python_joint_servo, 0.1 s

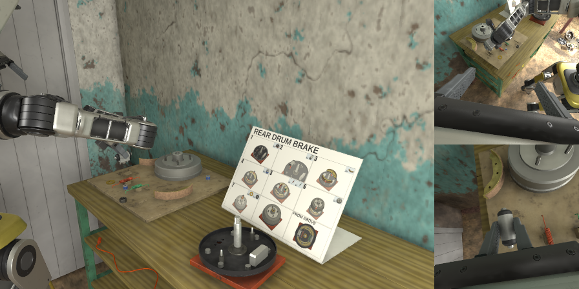R joints 61 41 -74 108 -145 99 97, 499 -225 97, 44 -34 -83, -61 -79 0, 26. L joints 79 48 -44 99 123 -89 138, 411 123 389, -7 -77 -64, -98 16 -9, 110. Torso joints 457. Base. Camera -825 -841 631, 93 17 -34, 18 -98 -2
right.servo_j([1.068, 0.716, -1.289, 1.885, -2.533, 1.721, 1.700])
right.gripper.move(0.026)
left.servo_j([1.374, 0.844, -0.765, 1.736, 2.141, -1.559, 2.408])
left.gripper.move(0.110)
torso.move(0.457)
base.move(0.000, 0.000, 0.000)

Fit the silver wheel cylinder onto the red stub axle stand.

right.servo_j([1.093, 0.726, -1.311, 1.894, -2.511, 1.732, 1.735])
right.gripper.move(0.016)
